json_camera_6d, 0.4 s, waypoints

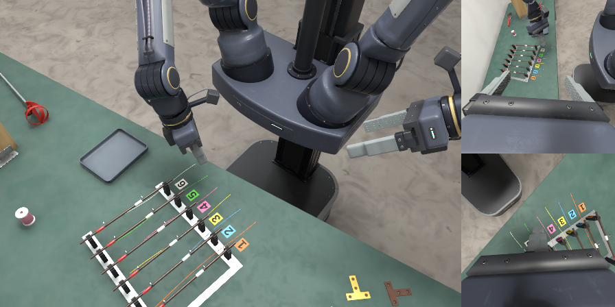R -69 11 844, 33 69 65, 25 60 -76, 0. L 224 -27 600, -77 21 60, 50 -38 78, 110. Camera 1579, 1 -62 -79
{"right": {"position": [-0.069, 0.011, 0.844], "rotation": [0.910, -0.414, -0.029, 0.247, 0.597, -0.763], "gripper": 0.000}, "left": {"position": [0.224, -0.027, 0.600], "rotation": [-0.390, -0.901, -0.190, 0.503, -0.381, 0.776], "gripper": 0.110}}

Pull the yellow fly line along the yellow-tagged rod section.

{"right": {"position": [-0.047, 0.092, 0.848], "rotation": [0.782, -0.530, 0.329, 0.614, 0.565, -0.551], "gripper": 0.009}, "left": {"position": [0.224, -0.027, 0.600], "rotation": [-0.389, -0.901, -0.189, 0.503, -0.380, 0.776], "gripper": 0.110}}
